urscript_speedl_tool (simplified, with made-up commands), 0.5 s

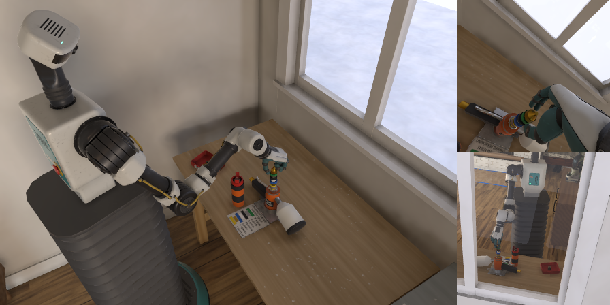R 126 973 987, 0 100 -1, 90 0 43, 36, tips 15 21 124, 23 72 126, 6 73 125, -10 40 65, -21 39 59. Base. Camera 1213, -3 66 75, 100 5 0

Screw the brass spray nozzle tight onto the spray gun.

speedl(in_tool([0.000, 0.000, 0.000, 0.00, -0.01, -2.05]), a=5)
rq_move(159)
set_thumb([0.000, 0.000, 0.000])
set_index([0.000, 0.000, 0.000])
set_middle([0.000, 0.000, 0.000])
set_ring([0.000, 0.002, 0.002])
set_little([0.000, 0.000, 0.000])
set_base([0.000, 0.000, 0.000])
